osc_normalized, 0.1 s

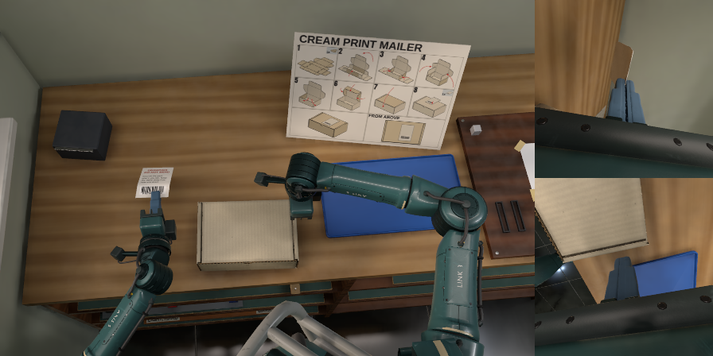R 469 -50 139, 0 0 -100, 100 -6 0, 0. L 519 275 154, 96 2 -29, 29 -3 96, 0. Base. Camera 63 62 1298, 39 -4 -92, -10 -100 0

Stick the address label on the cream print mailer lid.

[0.000, 0.000, 0.000, 0.000, 0.000, 0.000, 1.00, -0.061, -0.126, 0.006, 0.000, 0.000, 0.000, 0.91, 0.000, 0.000, 0.000]
